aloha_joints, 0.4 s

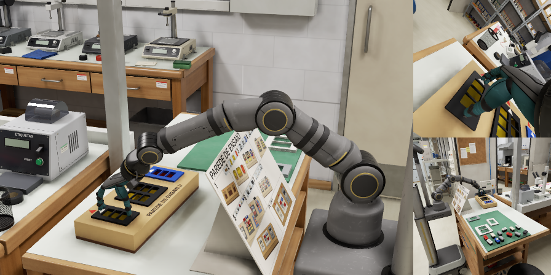R joints -17 45 -4 70 -19 31 32, 658 132 80, 1 -1 -100, 100 -7 1, 72, tips 13 -3 105, 17 81 105, 4 81 106. Torso joints 586. Base. Camera 18 1242 793, 30 -88 -38, -95 -33 0
[-0.300, 0.794, -0.071, 1.213, -0.323, 0.535, 0.564, 0.89, 0.013, -0.003, 0.105, 0.017, 0.081, 0.105, 0.004, 0.081, 0.106, 0.586, 0.000, 0.000, 0.000]

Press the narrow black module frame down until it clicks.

[-0.301, 0.820, -0.076, 1.208, -0.321, 0.523, 0.576, 0.89, 0.013, -0.003, 0.105, 0.017, 0.081, 0.105, 0.003, 0.081, 0.106, 0.586, 0.000, 0.000, 0.000]
